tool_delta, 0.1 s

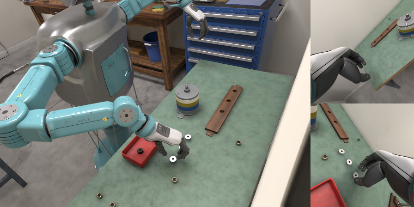R -26 562 402, 0 100 0, 98 0 -20, 30, tips 15 24 124, 24 69 125, 6 69 125. L 132 436 955, 0 100 0, -80 0 61, 30, tips 15 -24 125, 23 -70 126, 6 -69 125. Base. Camera 606, -9 65 75, 99 14 0

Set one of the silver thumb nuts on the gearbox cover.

R500500504500500501499t500500500i500500500m500500500 L500500500500500500501t500500500i500500500m500500500 B500500500
